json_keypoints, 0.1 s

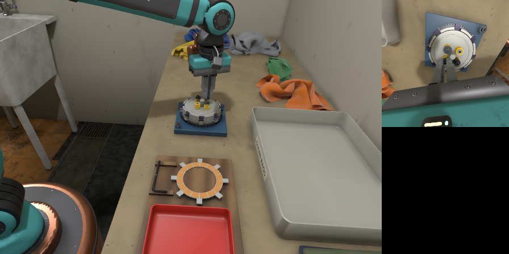R 719 7 96, 0 0 -100, -100 2 0, 8. Camera 421 -573 460, 31 73 -61, 93 -37 4
{"arm": {"points": [718.1, 7.2, 215.9, 732.5, 6.5, 96.0, 704.9, 7.1, 95.9]}}

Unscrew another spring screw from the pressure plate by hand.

{"arm": {"points": [718.5, 5.8, 214.6, 727.1, 12.4, 94.7, 710.4, 1.2, 94.6]}}
